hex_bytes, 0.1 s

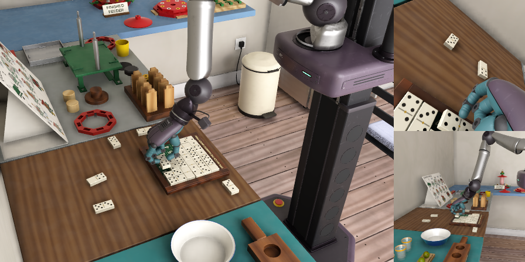R -75 834 1002, 0 100 0, -91 0 -43, 11, tips 17 28 107, 18 64 108, 6 45 62, -10 42 56, -22 41 51. Base. Camera 869, 2 58 81, 100 -3 0

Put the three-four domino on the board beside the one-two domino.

800800800800800800FFF800800800800800800800800800800800800800800800800800800
